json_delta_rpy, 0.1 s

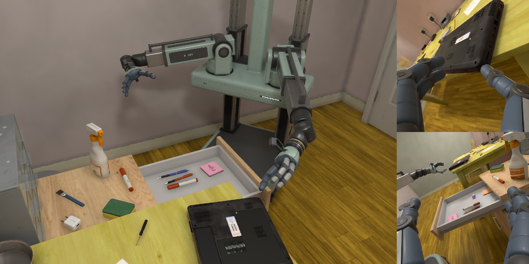R 483 -381 310, 64 76 -7, 68 -61 -39, 126, tips 0 -75 146, 12 74 147, -12 74 147. L 855 361 304, 95 -17 -26, -31 -60 -74, 54, tips 0 36 146, 12 -35 147, -12 -35 147. Camera 1652 529 1000, -74 -38 -55, -46 89 1

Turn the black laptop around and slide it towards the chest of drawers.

{"left": {"position": {"x": 0.0, "y": 0.7, "z": -3.5}, "rotation": {"roll": 3.5, "pitch": -1.2, "yaw": -1.8}, "grip": 0.46, "thumb": {"thumb_x": 0.0, "thumb_y": 1.5, "thumb_z": 0.1}}}
